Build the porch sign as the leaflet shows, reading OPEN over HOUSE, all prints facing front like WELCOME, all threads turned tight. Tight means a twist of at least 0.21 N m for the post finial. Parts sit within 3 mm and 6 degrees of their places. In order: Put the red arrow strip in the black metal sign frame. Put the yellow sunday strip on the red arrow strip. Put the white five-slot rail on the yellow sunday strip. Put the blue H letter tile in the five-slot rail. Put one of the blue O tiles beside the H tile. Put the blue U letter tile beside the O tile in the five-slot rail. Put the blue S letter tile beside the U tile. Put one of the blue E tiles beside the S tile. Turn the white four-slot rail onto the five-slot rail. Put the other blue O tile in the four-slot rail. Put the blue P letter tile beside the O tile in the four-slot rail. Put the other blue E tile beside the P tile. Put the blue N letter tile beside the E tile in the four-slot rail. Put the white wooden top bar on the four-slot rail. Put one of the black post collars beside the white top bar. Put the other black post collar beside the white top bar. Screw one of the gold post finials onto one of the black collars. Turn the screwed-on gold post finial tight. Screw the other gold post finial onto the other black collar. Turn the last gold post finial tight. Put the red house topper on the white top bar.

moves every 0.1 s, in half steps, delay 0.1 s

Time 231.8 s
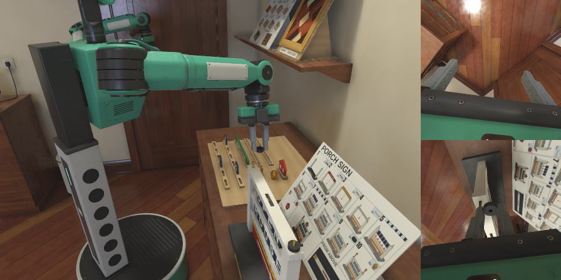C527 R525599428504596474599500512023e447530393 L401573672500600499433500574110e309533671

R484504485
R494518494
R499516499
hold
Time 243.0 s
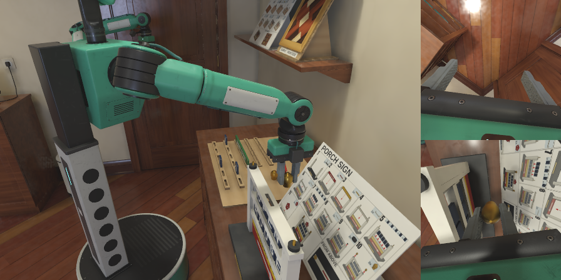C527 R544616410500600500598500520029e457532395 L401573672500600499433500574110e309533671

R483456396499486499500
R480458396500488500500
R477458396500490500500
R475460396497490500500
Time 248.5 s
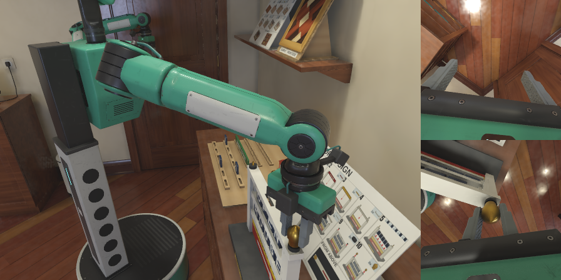C527 R530606349501600498558498419029e450531394 L401573672500600499433500574110e310532672

R497498500500564497500
R497498500500590497500e506486506
R497498500500604497500
R497498500500608497500
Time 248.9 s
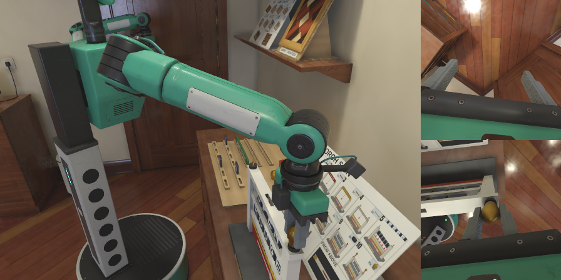C527 R530606350501600498509498400029e451528395 L401573672500600499433500574110e310533672

R497498500500608497500
R497498500500608497500e513482507
R497498500501608499500
R497498500501606499500
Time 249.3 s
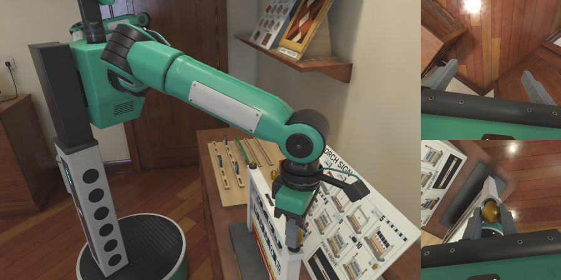C527 R530606350501600498436499423029e454524397 L401573672500600499433500574110e310533672

R497498500501606499500
R497498500501608499500e517484511
R497498500501608499500
R497498500501608499500
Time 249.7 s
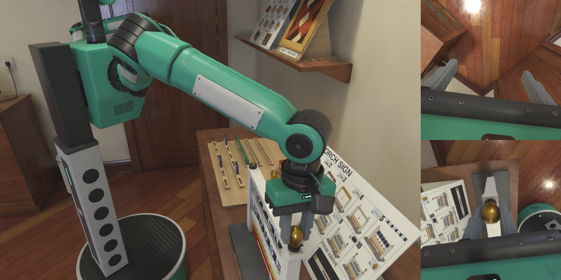C527 R531606350500600498400500491029e458520399 L401573672500600499433500574110e310533672

R497498500501608499500
R497498500501608499500
R497498500501608499500e522484515
R497498500501608499500
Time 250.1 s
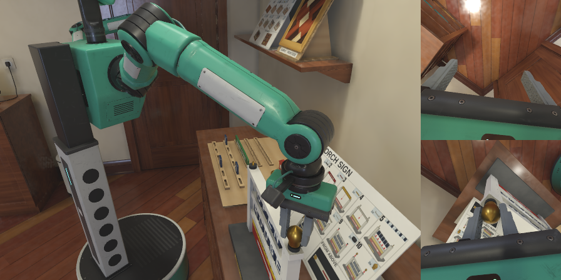C527 R531606350500600499423501564029e463516403 L401573672500600499433500574110e309533671

R497498500500606500500
R497498500500604500500
R497498500500594500500e522490515
R497498500500578500500
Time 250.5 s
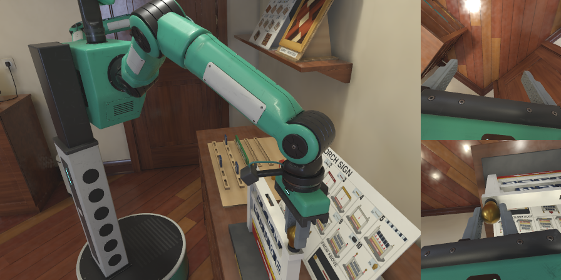C527 R531606350501600499489501599029e468512407 L401573672500600499433500574110e309533671

R496498499500546500500
hold
R497498500500502500500
hold
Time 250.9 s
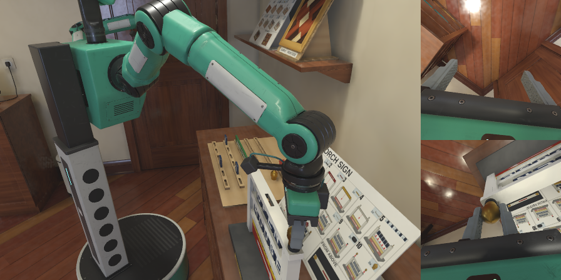C527 R531606350501600499517500599029e470511408 L401573672500600499433500574110e309533671

R497498500500500500510
R497498500500500500509
hold
hold
R497498500500496500500
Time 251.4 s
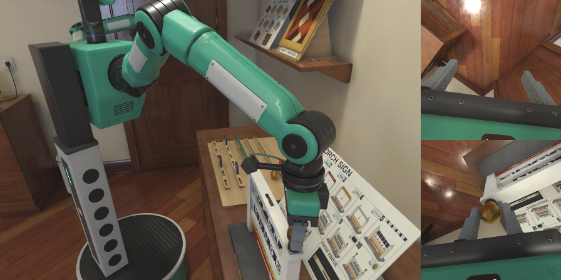C527 R531606350500600499517500598038e470511408 L401573672500600499433500574110e309533671

R496498502500472500500
R497496500500442500500
R497496500500418500500
R497498500500404500500
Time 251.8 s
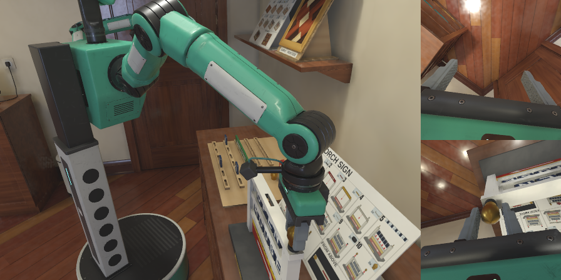C527 R531606350500600500489500599038e469512407 L401573672500600499433500574110e309533671

R497498500500398500500e471518478
R497498500500396500500
R497498500500396500500
R497498500500398500500
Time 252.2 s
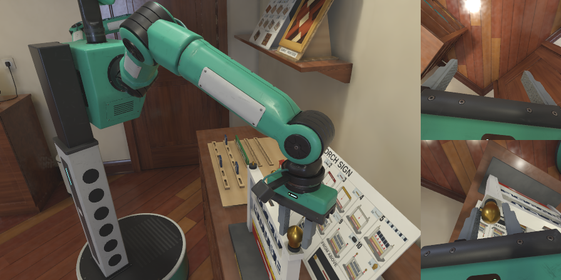C527 R531606350500600500425500566038e463515403 L401573672500600499433500574110e309533671

R497498500500398500500
R497498500500396500500
R497498500500396500500e477524484
R499498499501398499500
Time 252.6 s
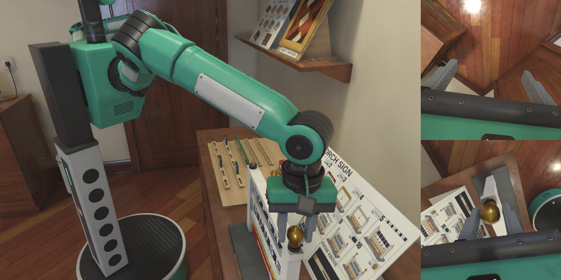C527 R531606350500600500400500496038e459519400 L401573672500600499433500574110e309533671

R497498500501398499500
R497498500500398500500
R497496500500398500500
R497496500500396500500
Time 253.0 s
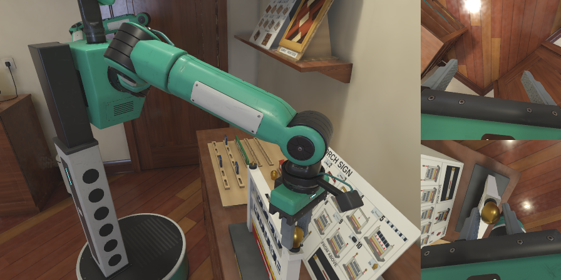C527 R531606350500600500429500429038e456523397 L401573672500600499433500574110e309533671

R497498500499396499500e484522488
R497498500500398500500
R497498500501398499500
R497498500500398500500
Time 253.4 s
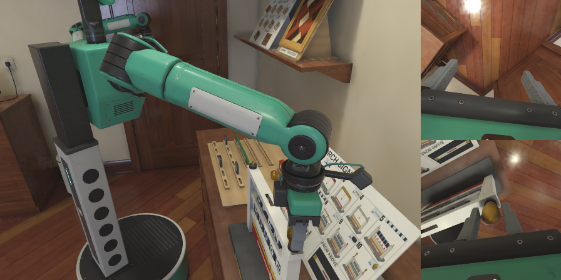C527 R530606350500600500497500400038e453528395 L401573672500600499433500574110e310533672

R497498500500396500500
R497498500500396500500
R497498500501398499500e488524492
R497498500500398500500
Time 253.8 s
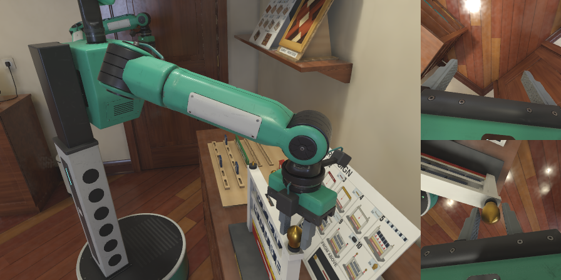C527 R530606350500600500566500425038e451531394 L401573672500600499433500574110e310533672

R496498499500396500500
R497498500500398500500
R497498500500410500500
R497498500500426500500
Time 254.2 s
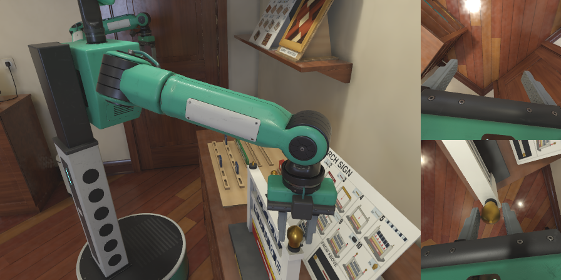C527 R530606350500600500599500490038e450535392 L401573672500600499433500574110e310533672

R497496500500456500500
R497496500500484500500
R497498500
R497498500500500500486
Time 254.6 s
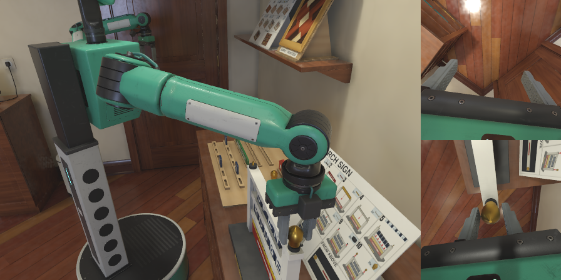C527 R530606350500600500599500517038e449536392 L401573672500600499433500574110e310533672

hold
hold
hold
R497498500500506500500e500508497
R497498500500530500494
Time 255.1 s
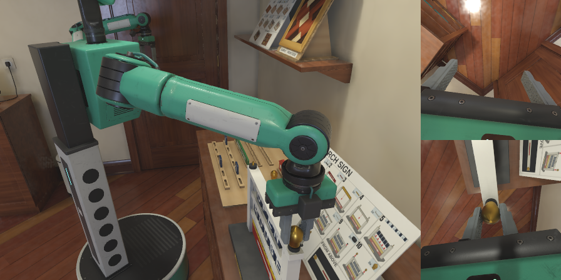C527 R530606350500600500599500517029e449536392 L401573672500600499433500574110e310533672

R497498500501558499500
R497498500500584500500
R497498500500598500500
R497498500500602500500
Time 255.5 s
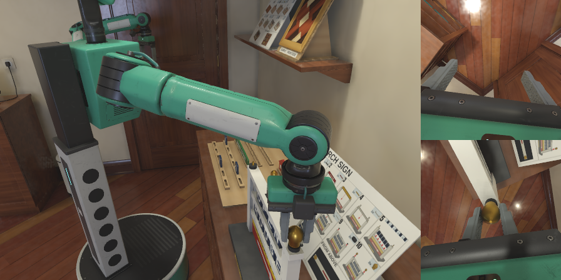C527 R530606350500600500598500479029e450535392 L401573672500600499433500574110e310533672

R497498500500604500500e504488504
R497498500500604500500
R497498500500604500500
R497498500500604500500
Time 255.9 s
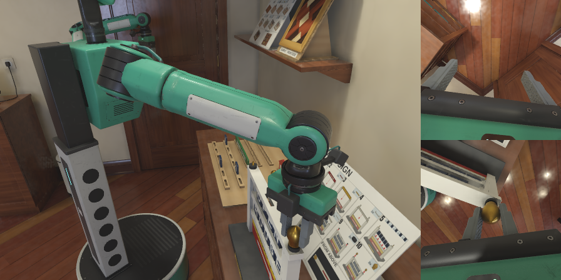C527 R530606350500600500557500418029e451532393 L401573672500600499433500574110e310533672

R497498500500604500500
R497498500500604500500e509484505
R497498500500604500500
R497498500500604500500
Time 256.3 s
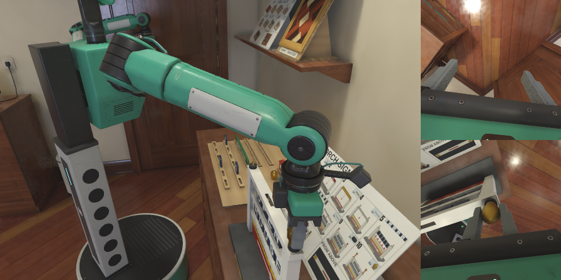C527 R530606350500600500484500401029e453528395 L401573672500600499433500574110e310533672

R497498500499604501500
R497498500499604501500e516482509
R497498500500604500500
R497498500500604500500
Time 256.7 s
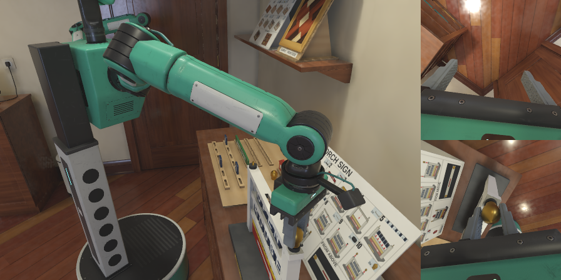C527 R531606350500600500421500439029e455523397 L401573672500600499433500574110e310532672

R497498500500604500500
R497498500500604500500
R497498500500604500500e520482514
R497498500500604500500
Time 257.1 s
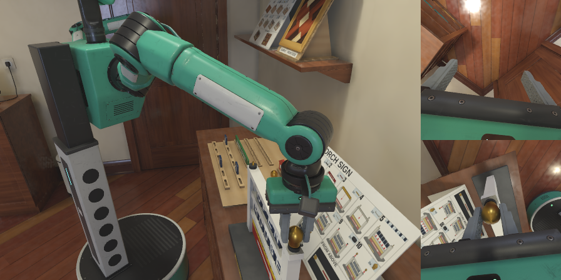C527 R531606350501600500401501511029e459519400 L401573672500600499433500574110e310532672

R497498500500604500500
R497498500500604500500
R497498500500604500500e522486515
R497498500500604500500
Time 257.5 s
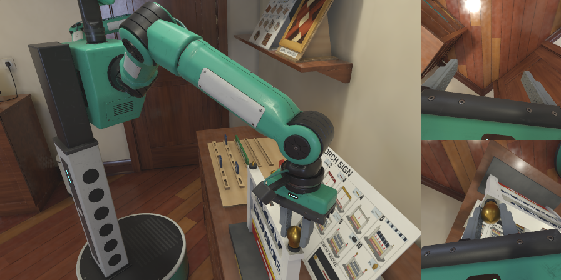C527 R531606350501600500435501576029e464515404 L401573672500600499433500574110e309533671

R497498500500602500500
R497498500500592500500
R497498500500576500500
R497498500500544500500
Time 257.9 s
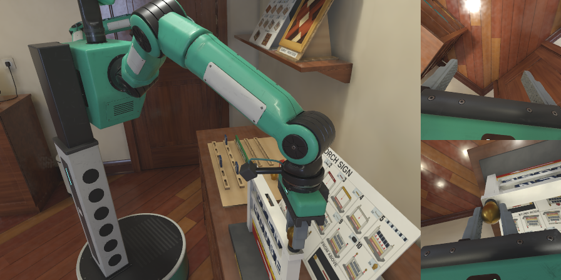C527 R531606350500600500503500600029e469512407 L401573672500600499433500574110e309533671

R497498500500516500500
hold
hold
R497498500500500500510
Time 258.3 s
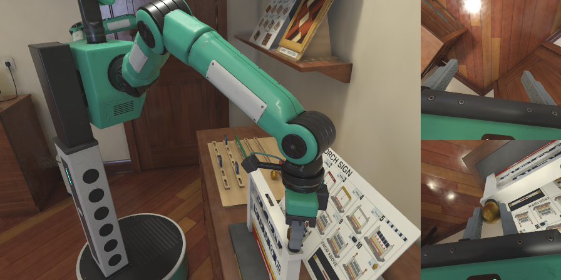C527 R531606350500600500522500597029e471511409 L401573672500600499433500574110e309533671

R497498500500500500509
hold
hold
R497498500500494500500
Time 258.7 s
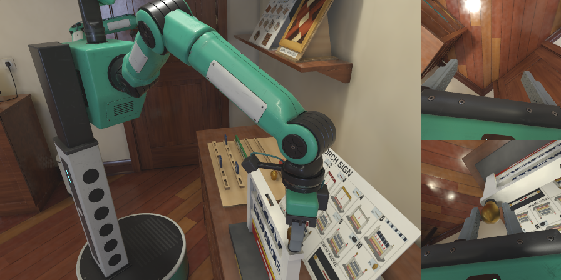C527 R531606350500600500523500597038e471511409 L401573672500600499433500574110e309533671

R497498500500470500500e487506490
R497498500500442500500
R496498499501418499500
R497496500500402500500
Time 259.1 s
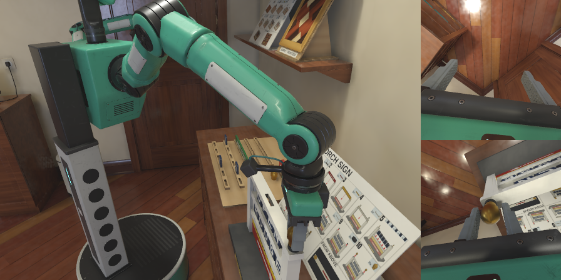C527 R531606350500600500501500600038e469512407 L401573672500600499433500574110e309533671

R499496499500396500500
R497498500500396500500e474518481
R497498500500396500500
R497498500500396500500
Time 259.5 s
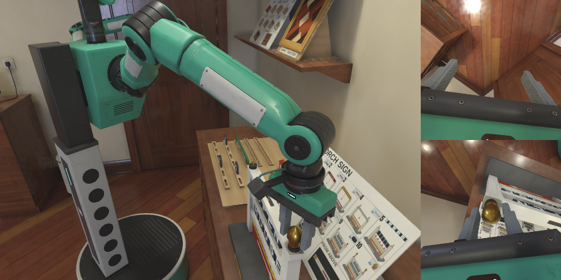C527 R531606350500600500434500575038e464515403 L401573672500600499433500574110e309533671

R499498499500396500500
R497498500500396500500e477522484
R497498500501396499500
R497498500501396499500
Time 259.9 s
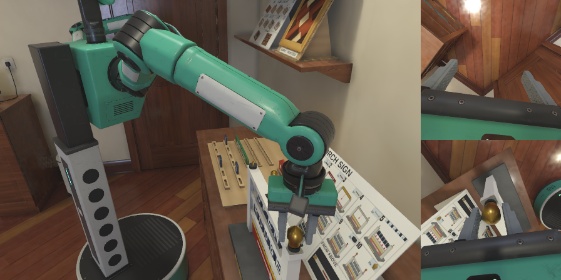C527 R531606350500600500400500509038e459520400 L401573672500600499433500574110e309533671

R497496500499396499500
R497498500499396499500
R497498500500396500500
R497498500500398500500e487524488
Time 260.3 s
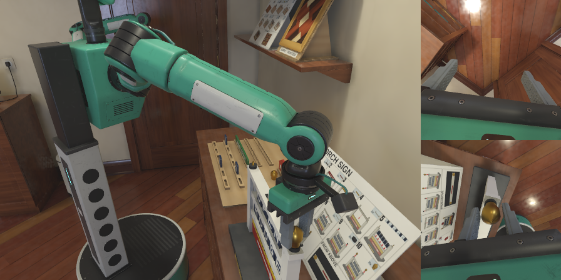C527 R531606350500600500422500438038e456523397 L401573672500600499433500574110e309532671

R497498500500396500500
R497498500500396500500
R497496500500396500500
R497496500500396500500
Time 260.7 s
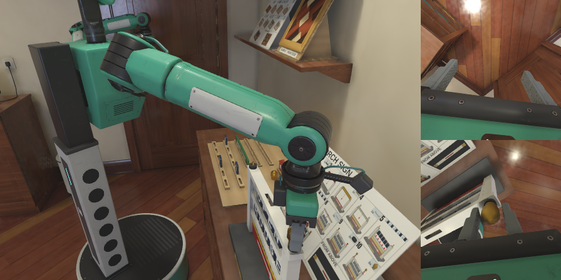C527 R531606349500600500486500401038e453528395 L401573672500600499433500574110e309533671

R497498500501396499500e490524490
R497498500501396499500
R496498499500396500500
R497498500500396500500
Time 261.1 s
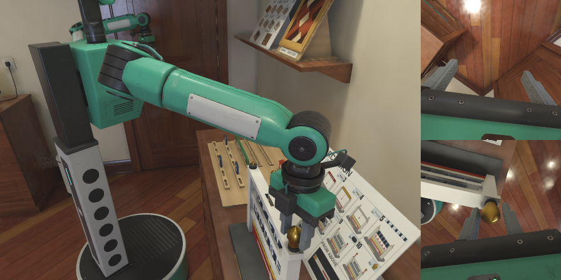C527 R530606350500600500558500419038e451532393 L401573672500600499433500574110e310533672

R499498501500396500500e496522493
R497498500500398500500
R497498500500410500500
R496498499500426500500
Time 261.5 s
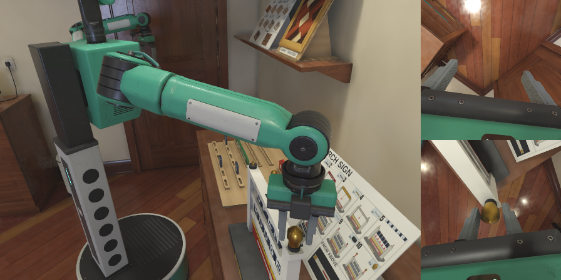C527 R531606350500600500598500481038e449536392 L401573672500600499433500574110e310532672

R497498500500456500500
R497498500500484500500
hold
R497496500500500500486
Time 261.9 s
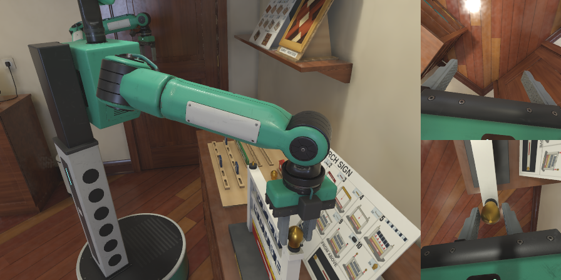C527 R530606349500600500599500516038e449537392 L401573672500600499433500574110e310532672

hold
hold
hold
R499496499500504500494
R499498499500530500500
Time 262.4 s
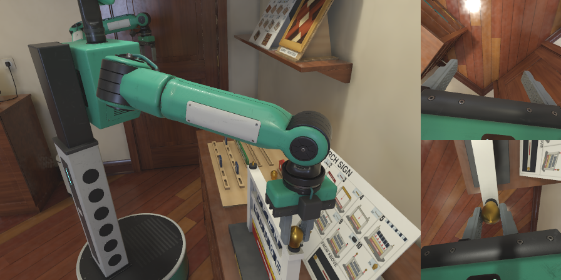C527 R530606349500600500599500516029e449537392 L401573672500600499433500574110e310532672

R499498499499560499500
R499498499499584499500e501492501
R499498499500596500500
R499498499500604500500
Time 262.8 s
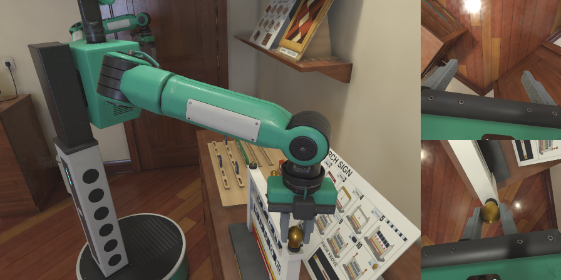C527 R530606349500600500598500479029e450535392 L401573672500600499433500574110e310532672

R499498499500606500500
R499498499500606500500
R499498499499604499500e504486504
R499498499500604500500
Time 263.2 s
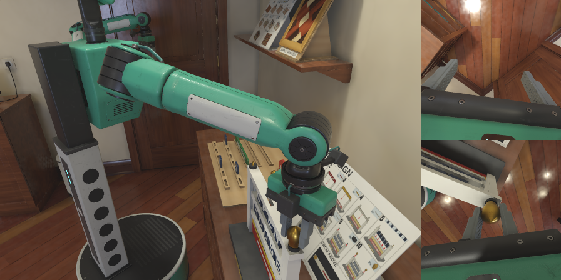C527 R530606350500600500557500418029e451532393 L401573672500600499433500574110e310532672

R499498499500606500500
R499498499500606500500
R499498499500604500500
R499498499500604500500e512482508
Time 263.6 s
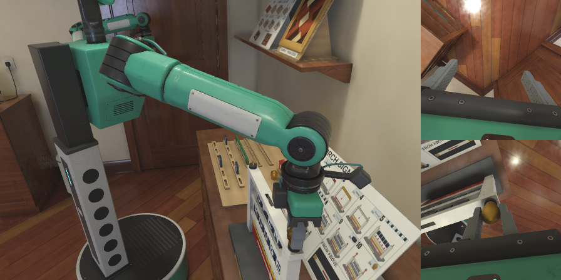C527 R530606350500600500484500401029e453528395 L401573672500600499433500574110e310533672

R499498499500604500500
R499498499499604501500
R499498499499606501500e516482509
R499498499500606500500
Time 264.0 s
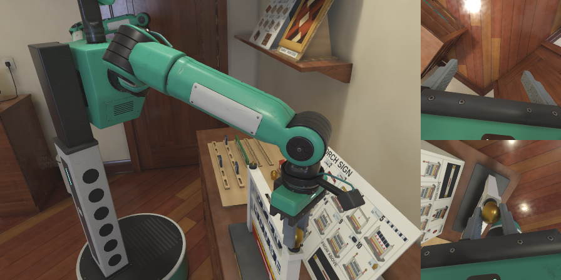C527 R530606350500600500421500439029e456524397 L401573672500600499433500574110e310533672

R499498499500604500500
R497498497500604500500
R499498499500604500500
R499498499499604501500
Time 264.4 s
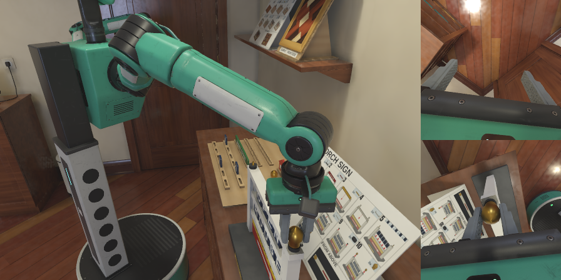C527 R531606350501600500401501511029e459520399 L401573672500600499433500574110e310532672

R499498499499604501500e522484515
R497498497500606500500
R497498497500606500500
R497498497500604500500
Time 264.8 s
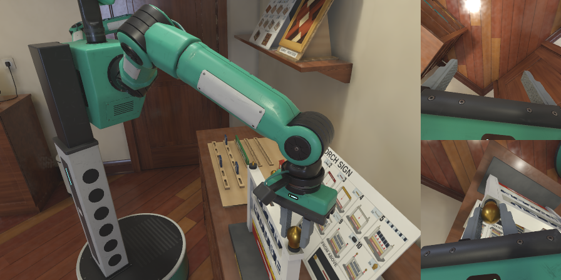C527 R531606350501600500436500577029e463516403 L401573672500600499433500574110e309533671

R499498499500602500500
R499498499500592500500
R497498500500574500500e519492512
R496498499500544500500
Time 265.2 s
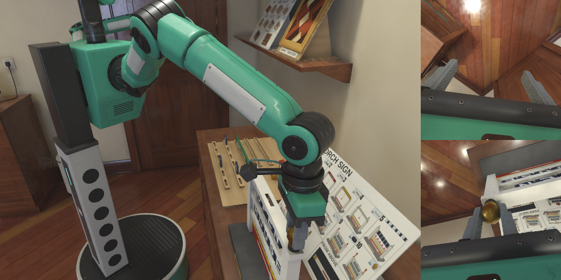C527 R531606350501600500503500600029e469512407 L401573672500600499433500574110e309533671

hold
hold
hold
hold
R497498500500500500510
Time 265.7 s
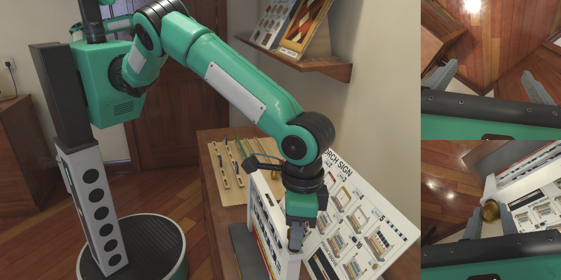C527 R531606350501600500522500598029e470512408 L401573672500600499433500574110e309533671

R497498500500500500509
hold
hold
R497498500500496500500
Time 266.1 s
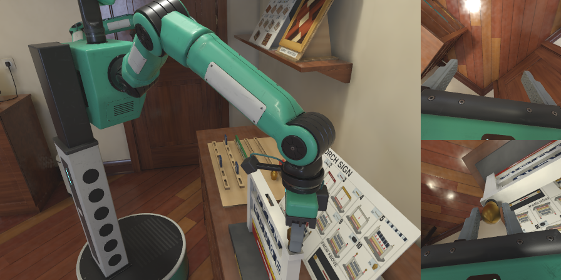C527 R531606350501600500522500598038e470512408 L401573672500600499433500574110e309533671

R497498500500470500500
R497498500500440500500
R497496500500416500500
R497496500500404500500
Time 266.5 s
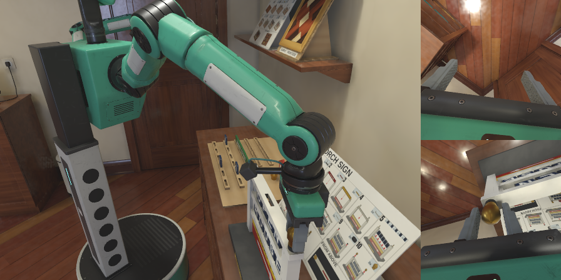C527 R531606350500600500493500600038e468513407 L401573672500600499433500574110e309533671

R497498500500398500500e473518479
R499498501500396500500
R500498500500396500500
R497498500500396500500
